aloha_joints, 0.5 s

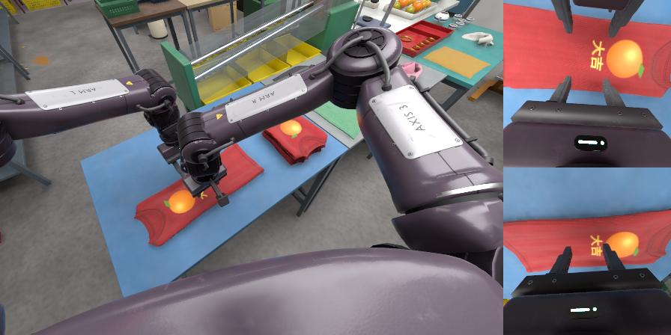R joints 98 7 -110 101 -63 -9 156, 434 60 72, 22 12 -97, -47 88 0, 58. L joints 98 19 -117 74 -71 29 -8, 517 105 72, -23 -12 -97, -47 89 0, 58. Torso joints 712. Base. Camera 126 -15 611, 54 -12 -83, -22 -98 0
[1.714, 0.339, -2.045, 1.286, -1.232, 0.500, -0.139, 0.53, 1.716, 0.115, -1.928, 1.769, -1.108, -0.164, 2.720, 0.53, 0.712, 0.000, 0.000, 0.000]

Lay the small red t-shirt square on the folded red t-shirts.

[1.647, 0.330, -2.052, 1.279, -1.183, 0.450, -0.124, 0.53, 1.645, 0.090, -1.975, 1.696, -1.054, -0.211, 2.668, 0.53, 0.712, 0.000, 0.000, 0.000]
